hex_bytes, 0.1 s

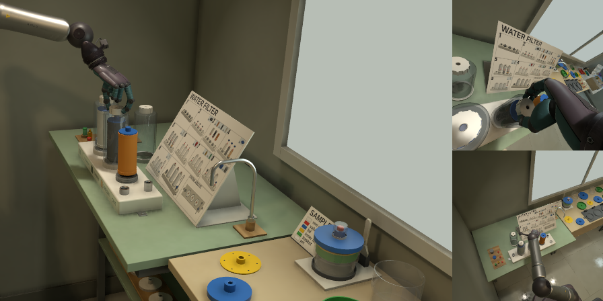R -288 511 1657, 0 100 0, 97 0 -26, 36, tips 17 21 124, 25 71 125, 7 73 125, -10 43 56, -22 41 51. Base. Camera 744, 3 35 94, 100 -8 0

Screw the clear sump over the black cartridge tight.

8008008008008008008DD7FF7E6802801823800803821801800800800800800800800800800
